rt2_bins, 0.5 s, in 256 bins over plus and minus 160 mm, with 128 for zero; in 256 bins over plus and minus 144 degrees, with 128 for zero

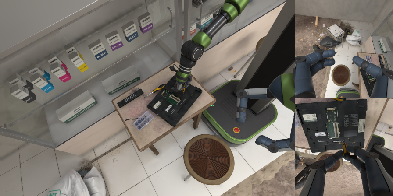R 438 -171 816, -5 -3 -100, -94 -33 5, 0, tips 0 -7 144, 12 13 146, -12 5 146. L 558 202 1234, 76 0 -64, 1 -100 1, 38, tips 0 28 129, 12 -27 130, -12 -27 130. Camera 734 207 1608, -10 -48 -87, -84 51 -18

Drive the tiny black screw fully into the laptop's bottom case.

0 126 129 128 128 128 161 255 128 127 128 128 129 128 128 129 128 128 128 128 128 128 128 180 128 128 128 128 128 128 128 128 128
